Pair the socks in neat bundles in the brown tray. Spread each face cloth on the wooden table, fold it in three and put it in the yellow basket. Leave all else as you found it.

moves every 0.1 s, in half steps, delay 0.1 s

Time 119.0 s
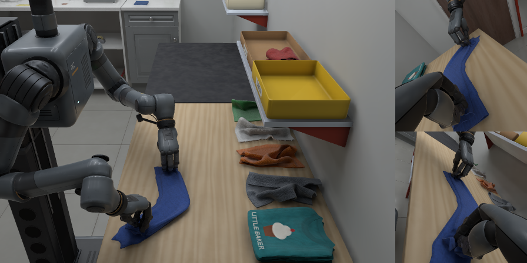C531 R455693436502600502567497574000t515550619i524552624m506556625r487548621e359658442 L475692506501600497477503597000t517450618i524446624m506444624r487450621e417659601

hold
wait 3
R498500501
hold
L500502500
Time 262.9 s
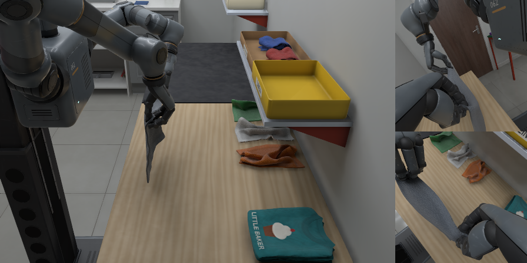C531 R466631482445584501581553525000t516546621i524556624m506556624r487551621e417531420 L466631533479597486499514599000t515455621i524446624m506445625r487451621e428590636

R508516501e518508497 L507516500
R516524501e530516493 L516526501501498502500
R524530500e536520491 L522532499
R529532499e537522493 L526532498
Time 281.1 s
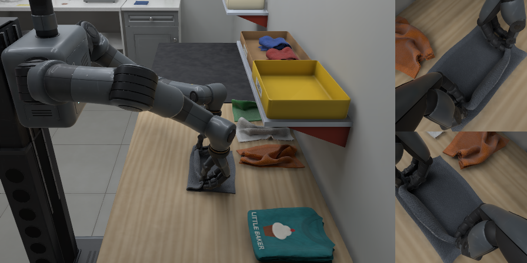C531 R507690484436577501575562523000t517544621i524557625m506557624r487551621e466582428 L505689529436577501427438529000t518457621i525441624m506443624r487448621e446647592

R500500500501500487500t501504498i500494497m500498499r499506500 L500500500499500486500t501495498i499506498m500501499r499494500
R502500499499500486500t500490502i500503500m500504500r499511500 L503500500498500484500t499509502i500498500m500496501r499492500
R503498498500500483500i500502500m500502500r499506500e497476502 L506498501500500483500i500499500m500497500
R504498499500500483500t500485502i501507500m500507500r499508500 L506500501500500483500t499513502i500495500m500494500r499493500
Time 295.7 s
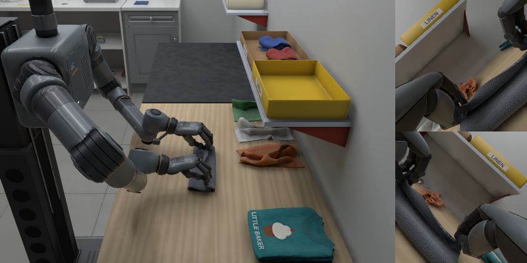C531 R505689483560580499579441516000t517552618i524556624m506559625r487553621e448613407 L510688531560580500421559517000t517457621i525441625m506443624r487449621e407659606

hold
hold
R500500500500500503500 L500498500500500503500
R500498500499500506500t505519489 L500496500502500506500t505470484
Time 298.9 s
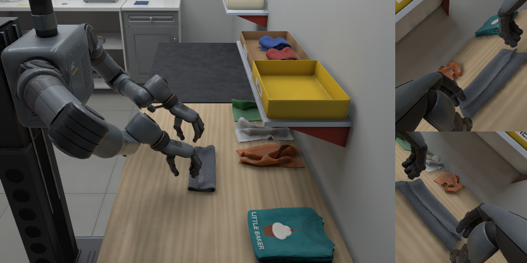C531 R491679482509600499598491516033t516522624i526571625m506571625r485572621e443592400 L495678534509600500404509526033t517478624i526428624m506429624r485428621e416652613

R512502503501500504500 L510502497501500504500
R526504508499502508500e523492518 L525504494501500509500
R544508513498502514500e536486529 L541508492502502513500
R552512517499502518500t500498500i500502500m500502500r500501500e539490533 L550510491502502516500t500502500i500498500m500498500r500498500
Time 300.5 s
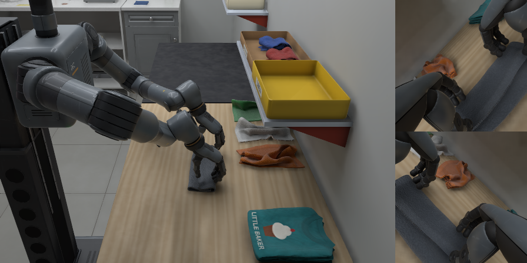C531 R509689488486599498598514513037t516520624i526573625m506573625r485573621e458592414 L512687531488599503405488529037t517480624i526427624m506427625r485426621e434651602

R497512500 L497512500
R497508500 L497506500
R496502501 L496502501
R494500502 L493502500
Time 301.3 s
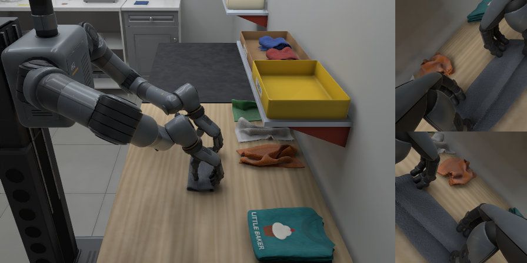C531 R507691489486599498598514513037t516520624i526573625m506573625r485573621e458593414 L510690531488599503405488529037t517480624i526427624m506426625r485426621e432652603

R485500503 L484500502
R484502502t501499500i500501500m500501500r500502500 L484500502t500502500i500498500m500499500r500499500
R487500502 L487500502
R488500501m500501500 L491500501m500499500
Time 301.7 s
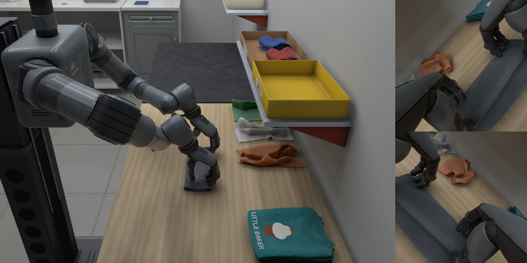C531 R503691489486599498598514513038t517520624i526574625m506574625r485574621e457594413 L507690531489599503405488529038t517480624i526426625m506426625r485426621e430652604

Rt500499500m500501500 L496500501
L497500500
hold
Li500500501
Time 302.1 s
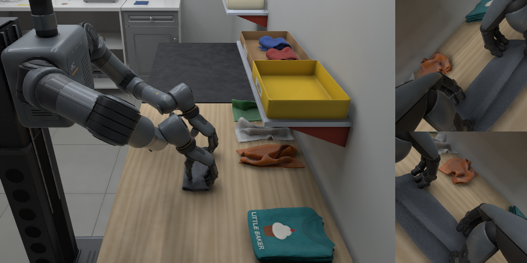C531 R502691489486599498598514513040t517519624i526575625m506575625r485575621e457594413 L506690531488599503405488529040t517481624i526425625m506425625r485425621e429652604

hold
R500496500 L500498500
R502492499t500502500i500498500m500498500r500498500 L501494502500498500500t500498500i500502500m500502500r500502500
R504488499t500505499i500496499r501493500 L503490500t501492499i500506499r501507500
R507488500502502499500t500502500i500499500r500498500 L506488498500498500500t501486498i499510498m500504499
R513492498 L510492497500496500500t501485497i499510498m500505499r500505500
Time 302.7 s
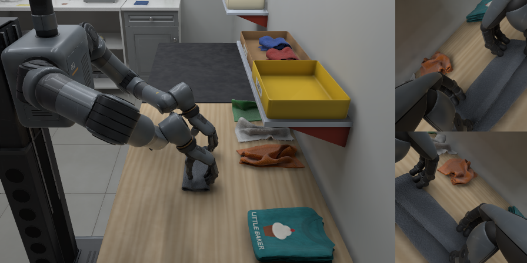C531 R503690489486599498598514513035t517521623i526572624m506573625r485571621e457593412 L506688531488599503405488528033t517477623i526428625m506427625r485429621e430652604

R519498496501504502500t500501500i500498500m500497500r500500499 L516498498500494500500t499502501i500499500m500502500r500499500
R525500497t500504500m500498500r500495500 L519500496500492500500i500496501m500501501e514496492
R528502497500504500500t501515497i499491498m500496499r500498500 L519502496500492500500
R520504498t500503500i500498500m500499500 L513504498
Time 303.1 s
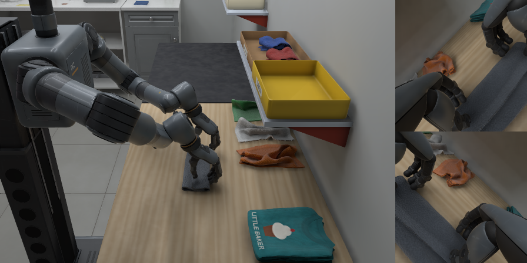C531 R507689488486599499598514510031t517524623i526570625m506571625r485569621e458592414 L510688531488599503403488523028t517475623i526431625m506430625r485430621e433652602

R509504499t500497500i500501500 L507506500
R502508499 L503508500
R500512500t500496500 L500512500
R500512500t500499500 L500512500
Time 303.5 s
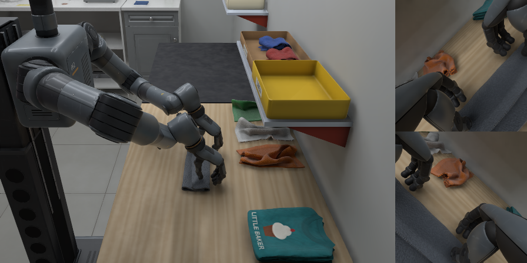C531 R510691488486599499599514509029t517524623i526570624m506570625r485570621e458594414 L512689530488599503403488522030t516476624i526430625m506430625r485430621e433652601

R500510500 L500510500
hold
R500502500
hold
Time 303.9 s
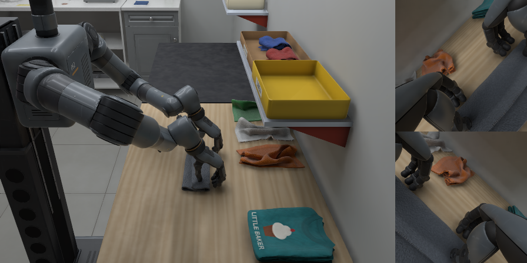C531 R510692488486599499599514509030t517524623i526570624m506570625r485570621e458595414 L512691530488599503403488522030t516476624i526430625m506430625r485430621e433652601

Lt501500500
hold
R500502500 L500502500
R500504500 L500506500
R499506498 L499508498
R499508498t500500501 L499506498
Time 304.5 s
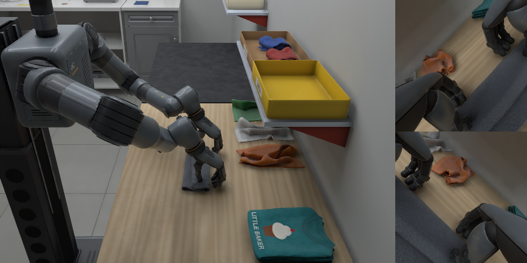C531 R510693488486599499599514509030t517524623i526570624m506570625r485570621e458595414 L512692530488599503403488522030t517476624i526430625m506430625r485430621e433652601

R500508500 L498506501
R498506501 L498506501
R497506500
L500506500
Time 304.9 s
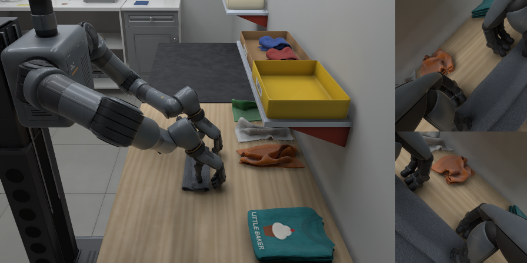C531 R509694488486599499599514509029t517525624i526570624m506570625r485570621e458596415 L511692530488599503403488522030t517476624i526430625m506430625r485430621e432653601

hold
R500506500t500501500i500499500m500498500r500498500 L500506500t500498500i500502500m500502500r500502499
R497506500t500504499m500499500r500495500 L497506500t501492498i500504499m500503499r501506499
Rt501511497i500495499m500497499 L496506501t501482495i499510497m500505498
R496506498t500502500i500497500m500497500r500498500 L497506502t503471490i499516495m500508497r500505500
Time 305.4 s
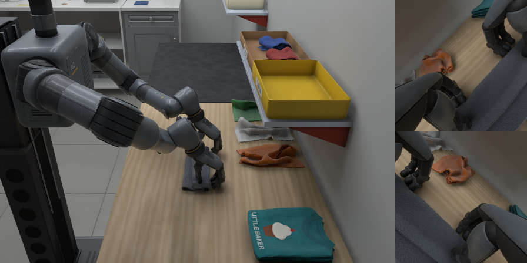C531 R509694488486599499599514509025t517527623i525568624m506569624r486566621e458596415 L511693530488599503403488522021t517471622i525434624m506433624r486434621e432653601

R497506500t501511497i500495499m500497499r500498500 L497506502t504468487i499517495m500509497
R499506498t503523492i499489497m500493498 Lt504475488i499514495m500508497r500502500
R497506500t504534485i499482494m500490496r500497500 L497506502t504477489i499515495m500508498r500503500
R498504497t504529487m500491497 Li499516494m500508498r500503500
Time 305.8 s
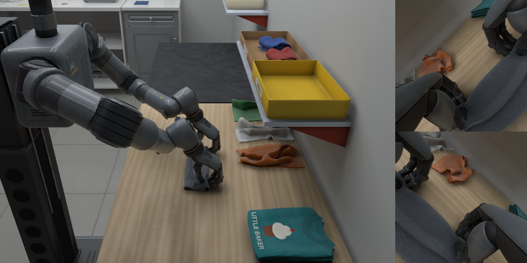C531 R508694488486599499599514509002t518543619i525561622m506562623r486564621e458596414 L510693531489599502403488522004t518458619i525439623m506438622r486438621e431653602

R497504500t503521490i499486495m500492498r500497500 L497508502500500500500t504477489i499517494m500508498r500503500
R496504498t503521490i499485495m500492498r500497500 L494508502t504476488i498518493m500510497r500503500
R496506498t503521489i499484494m500491497r500496500 L492506503r500503500
R494506499498502501500t503522489i499482494m500491497 Lt504476488i498519493
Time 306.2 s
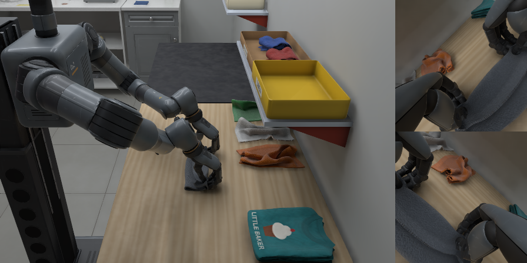C531 R508694488486599499599514509000t518545619i525561623m506561623r486560621e458596414 L510693531489599502403489522003t518457620i525439623m506439623r486441621e431653602

R494506499m500490496r500497500 L495508504t504475487m500510496r500502500
R493506497t503522488i498481493 L495508504i498520492
R493506497t504523487m500489496r500497500 L492508503i498521492m500511496r500502500
R493506497i498481492
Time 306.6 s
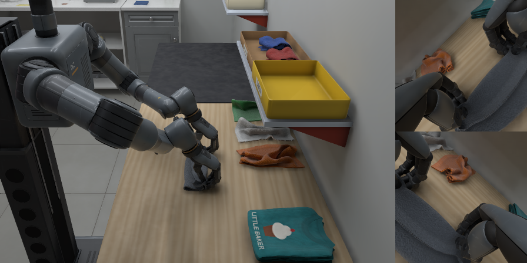C531 R507694488486599499599514509000t518545619i525561624m506561623r486558621e458596414 L509693531489599502403489522002t518457620i525439624m506439624r487443621e430653602

R493508497t504524487 L495506504t504474487
Ri498480492 Lt504473486m500511496r500501500
R496506498m500489496 L498508504
Li498522491m500512495r500501500
Rt504525487r500499500 Lr500501500
Rm500489495
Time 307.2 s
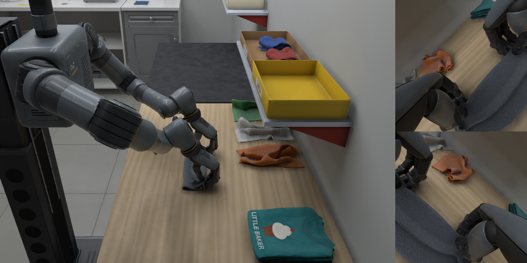C531 R506694488486599499599514508000t518545620i525561624m506560624r487555621e458596414 L508692531489599502403489522002t518458621i525439624m506440624r487445621e430653602

Ri498479491m500488495 Lt504472485r500501500
R499508498r500499500
Rt504525486
Rt504526486
R496502498500498500500 L495504504501498502500m500512495
R493496497 L492498503
R493484497500498500500i498478491r500499500 L490486503501498502500
R492472499499496498500 L488474501500496500500r500501500
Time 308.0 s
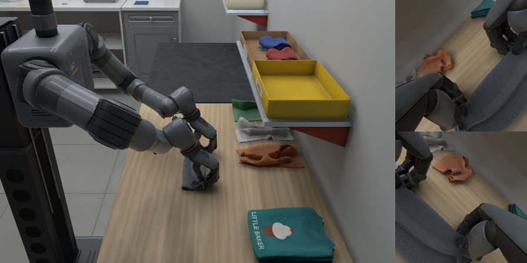C531 R506693488486599499599514510000t518546620i525561624m506560625r487555621e457595413 L507692531489599502403488521002t518458621i525439624m506440624r487446621e429653603

R494464499t504526485m500487494 L490466503502496499500i498522491m500512495
R494460499500498497500 L491462501
R496458498500498497500 L493458500500498500500
R496456498 L496456501500498500500t504471484i498523490
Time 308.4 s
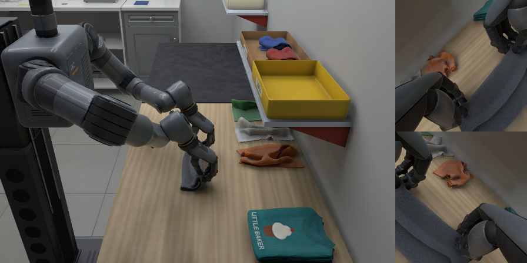C531 R505686488488599499599512511000t518545620i525561625m506559625r487554621e455592411 L505685531489599502403489519002t517458621i525440625m506440625r487446621e430653603

R499452498500498497500e490466493 L499454498r500501500
R499452498 L500452497
R502448496500500497500 L500446497500500497500
R501444494500500497500 L502444496
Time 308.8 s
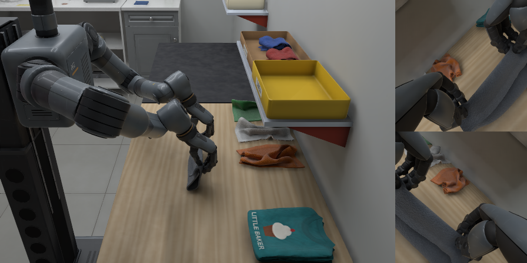C531 R504675487490600499599510513000t518545620i525561625m506559625r487554621e452584408 L505674531490599502402489518002t517458621i525440625m506440625r487447621e433651602

R503438493499500496500 L503440493499500496500m500512494
R504436492499500496500 L504436492499500496500
R503446493499500496500 L504446495499500496500
R502460496500500497500 L504460495
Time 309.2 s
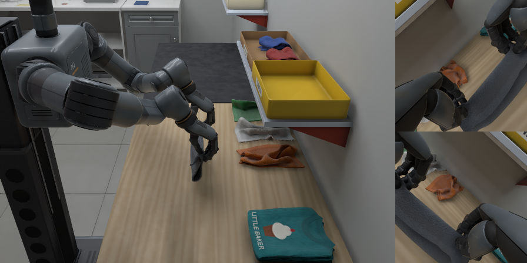C531 R505664486493600499599507513000t518545620i525561625m506559625r487554621e448580406 L506663529493600502402492518002t517458621i525440625m506440625r487447621e437650601

R500480497 L503480498499500498500
hold
L500500500
hold
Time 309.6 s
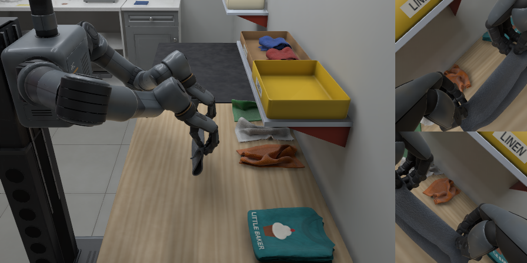C531 R505658485494600499599506513000t518545620i525561625m506559625r487554621e446578404 L506657529494600501402494518002t517458621i525440625m506440625r487447621e439649600

hold
hold
hold
hold
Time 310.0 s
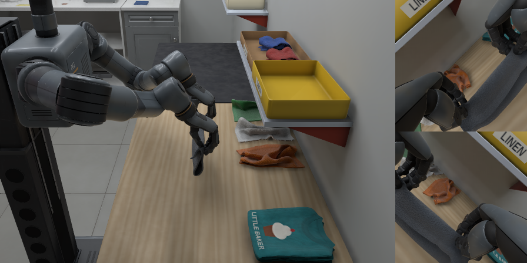C531 R505658485494600499599506513000t518545620i525561625m506559625r487554621e446578404 L506657528494600501402494518002t517458621i525440625m506440625r487447621e439649600

hold
hold
hold
hold
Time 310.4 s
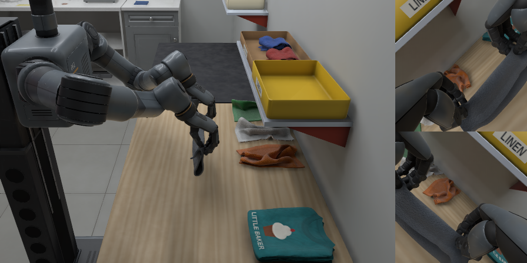C531 R505658485494600499599506513000t518545620i525561625m506559625r487554621e446578404 L506658528494600501402494518002t517458621i525440625m506440625r487447621e439649600

hold
hold
hold
hold
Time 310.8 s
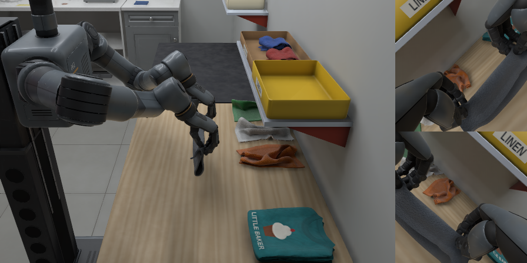C531 R505658485494600499599506513000t518545620i525561625m506559625r487554621e446578404 L506658528494600501402494518002t517458621i525440625m506440625r487447621e439649600

hold
hold
hold
hold
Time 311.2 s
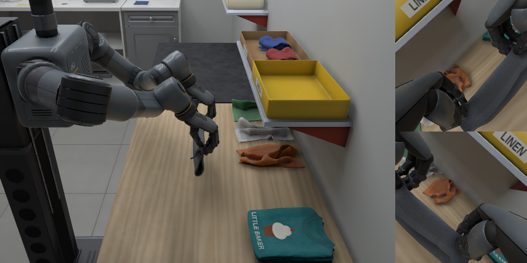C531 R505658485494600499599506513000t518545620i525561625m506559625r487554621e446578404 L506658528494600501402494518002t517458621i525440625m506440625r487447621e439649600

hold
hold
R500482497e493488497 L500482500
R500464497500500497500e486478495 L500464497
